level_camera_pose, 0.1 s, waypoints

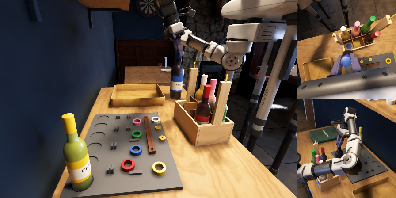R 141 76 690, 37 93 5, 13 0 -99, 25. Base. Camera 427, 1 40 92, 100 -2 0
R535519423537593505513500401025 B500500500

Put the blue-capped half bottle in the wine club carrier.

R540518422536593509522500403000
